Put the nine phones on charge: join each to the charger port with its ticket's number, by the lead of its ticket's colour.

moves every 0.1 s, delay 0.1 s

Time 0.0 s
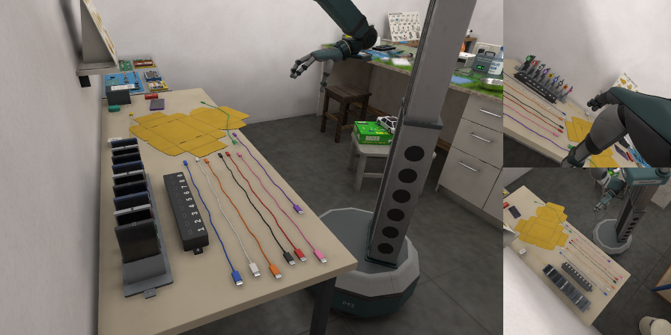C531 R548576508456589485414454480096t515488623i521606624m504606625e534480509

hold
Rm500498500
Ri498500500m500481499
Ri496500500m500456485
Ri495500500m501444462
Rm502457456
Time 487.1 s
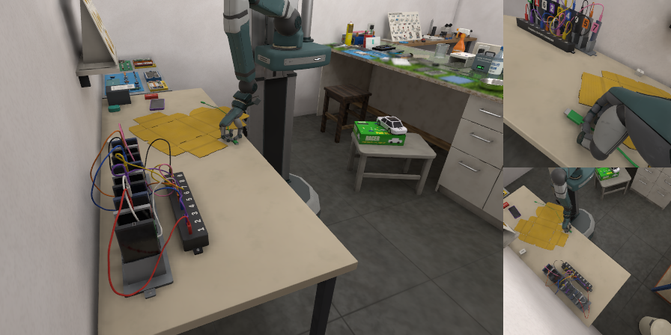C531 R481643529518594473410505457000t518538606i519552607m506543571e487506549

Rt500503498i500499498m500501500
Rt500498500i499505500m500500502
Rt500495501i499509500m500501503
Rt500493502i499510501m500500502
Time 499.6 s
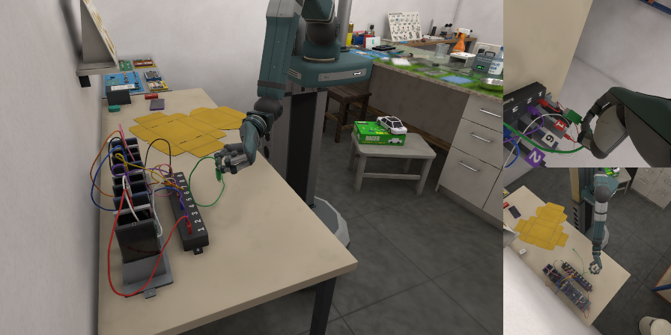C531 R477599405412527462541505409000t517538608i519551609m507546562e529497483

R469534499501504500500t505530475i507474474
R476530496501503500500
R481527495501502500500
R487521495t506529474
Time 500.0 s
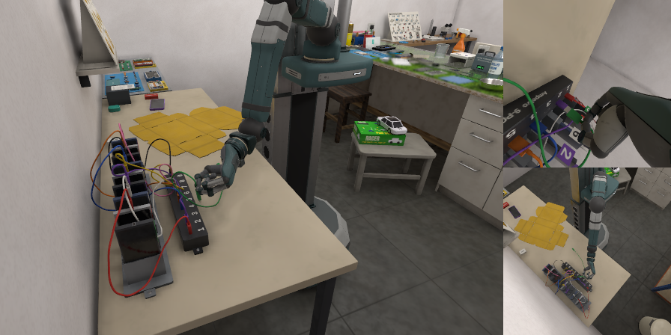C531 R463615404409527468535507407000t517540608i519551609m507546562e520515480

R491515496500501500500
R495507498t506528476i507474475
Rt505525480i506477479m500500499
Rt504522484i505479483m500501498
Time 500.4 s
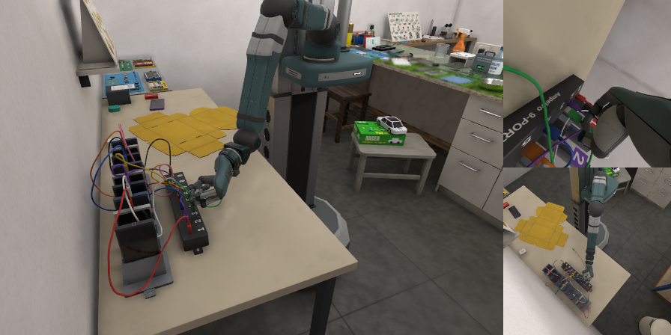C531 R461619403409527469534507406000t517539608i519551609m507546562e519520479

Rt503518487i504483486
Rt503516489i504485489m500500499
R500500500m500499501
R495501498500500502500
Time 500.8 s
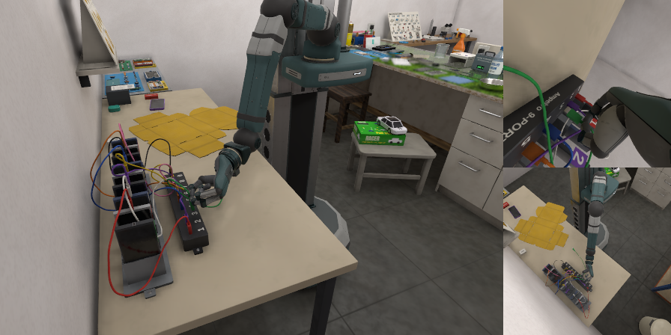C531 R461619403409527469535508406000t517539608i519551609m507546560e519520479

R490502496500500505500
R490503496500500505500
R492502496500500504500
hold
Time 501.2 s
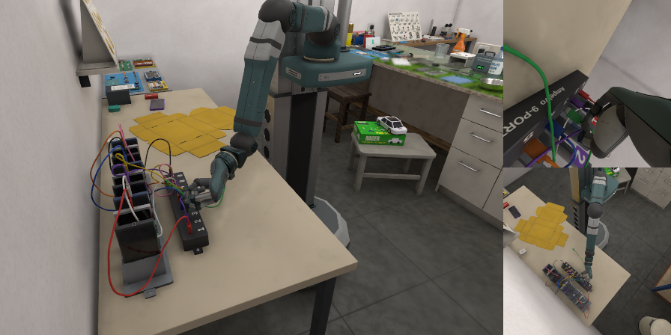C531 R457620401408521468534510406000t517539608i519551609m507545562e517524479

R499501500
hold
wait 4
R499500500
hold
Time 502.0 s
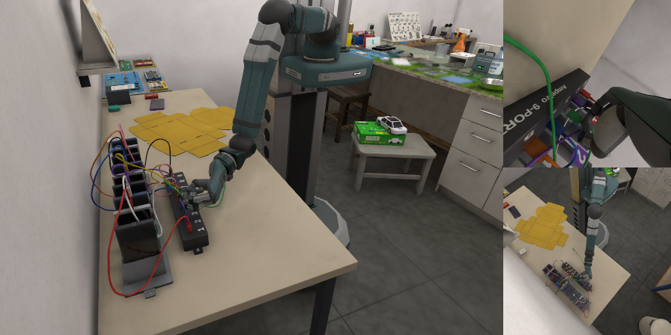C531 R456620401407521469534510406000t517539608i519551609m507545562e517524479

hold
hold
hold
hold
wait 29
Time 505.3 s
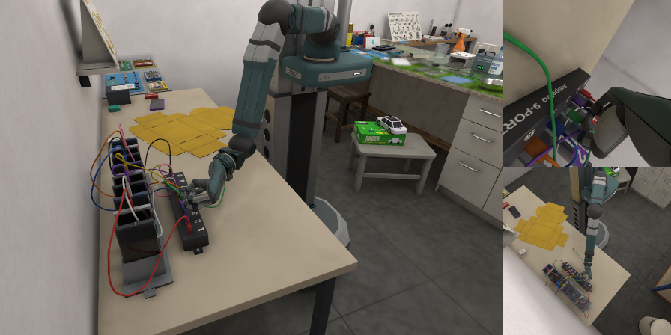C531 R456620401407521469534510406000t517539608i519551609m507545562e517525479

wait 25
R500501500
R500502500
R500503500
R501504500
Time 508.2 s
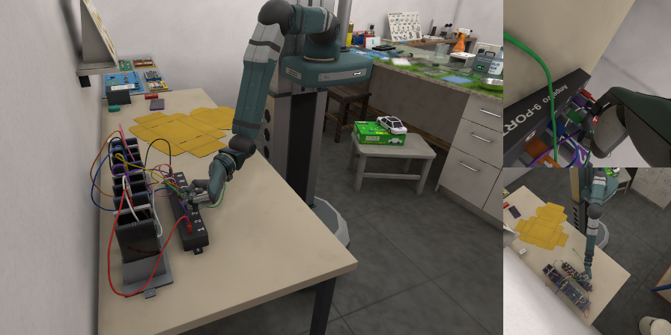C531 R456621401407521469534510406000t517539608i519551609m507545562e517525479

R501504500
hold
R500502500t503518488i504483487m500500501
Rt504520485i505481484
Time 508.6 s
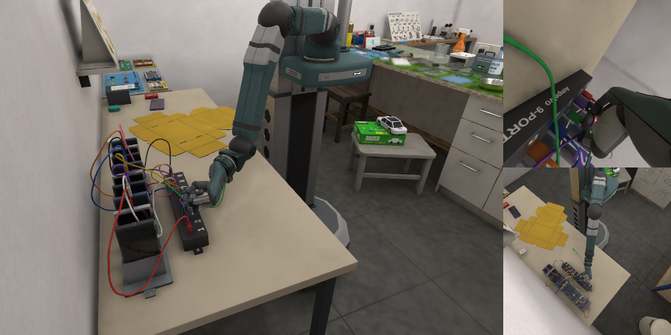C531 R456622401407521468534510406000t517539608i519551609m507545562e517526479

Rt504523483i505479482
Rt505527479i506476478
R500504501t506529476i507474475
R501508501t506530474i507473473
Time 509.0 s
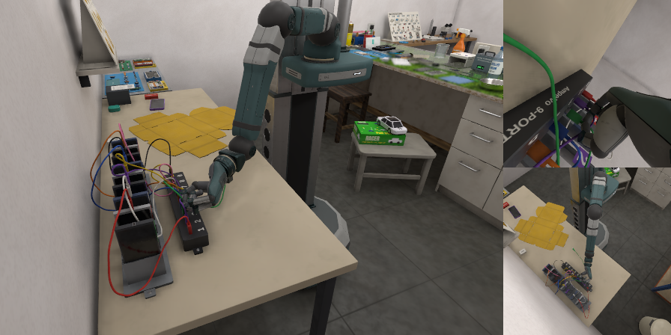C531 R456622401407521469534510406000t517539608i519551609m507545562e517526478

R501510501
R501511502t506529474
R501511502
R501513502
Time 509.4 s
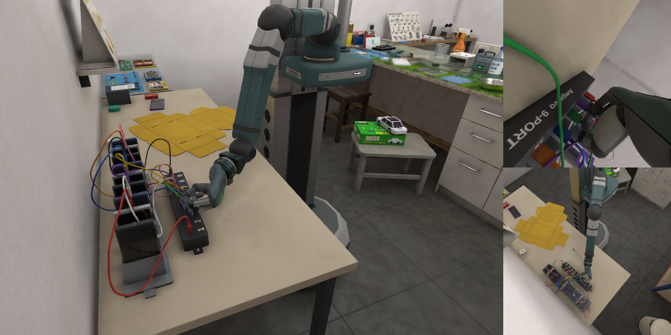C531 R456623401407520468534509406000t517540608i519551609m507545562e517528478

R501514502
hold
hold
R501507501501500500500
R500501500500500500500i507473474
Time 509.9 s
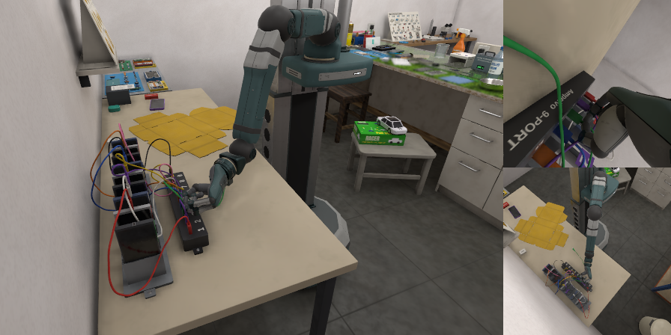C531 R456623401407520468534509406000t517540608i519552609m507545562e517529478

R500500500t504522483i505480482m500500502
Rt502506493i502496494m500498506
Rt501494499i499509499m500497508
Rt500491500i498511499m499499509
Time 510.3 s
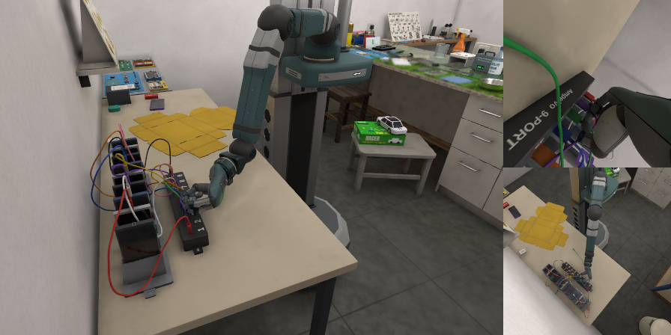C531 R456623401407520468534509406000t518538606i520553607m507543568e517528478

Rt500491501i498512500
Rt500495500i498509501m500501504
Rt500499499i498506500
Ri499500500m500500501
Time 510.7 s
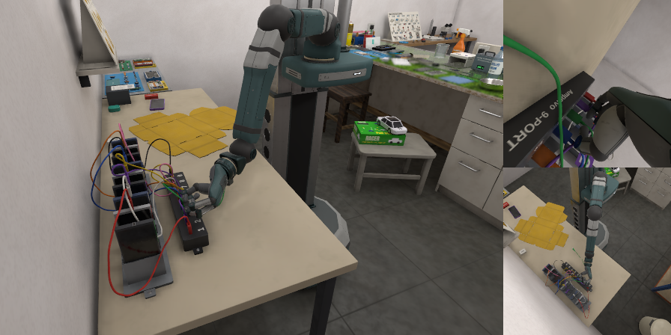C531 R456623401407520468534509406008t518531607i518565608m506544574e517528478

R502500502t500501500i500498501
R506499504i500497501
R514493511500499500500
R522488520502498500500
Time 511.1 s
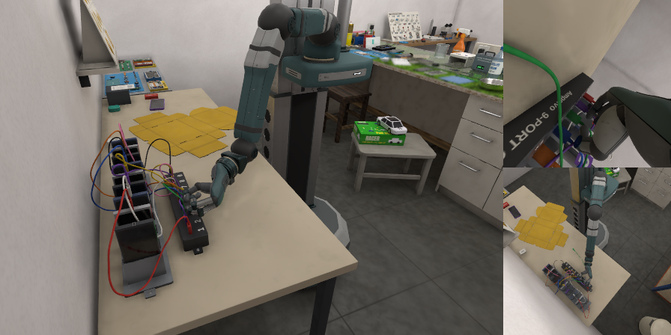C531 R458623402407520468534509406007t518532607i518564608m506543574e517527478

R524484530510498500500
R520482537519498499500
R512484539525497498500
R504488538528497498500
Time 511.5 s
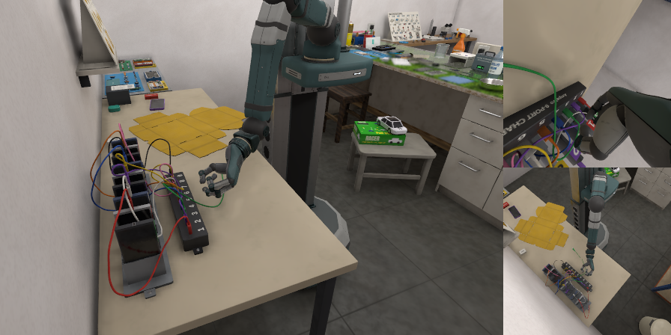C531 R468616416409526469538526411006t518532607i518563608m506543574e520511481

R500490536529496497500
R499489535528495495500
R498489536528494494500
R498491536528493493500
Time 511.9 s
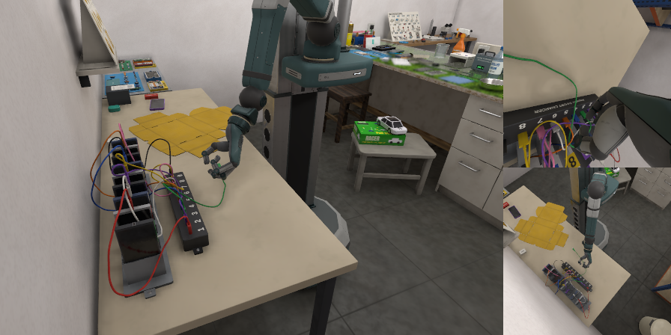C531 R468612431412541476546557432006t518532607i518563608m506543574e522493490

R497493536527492491500
R497494537527491490500
R497496537526490488500
R496498536524490487500
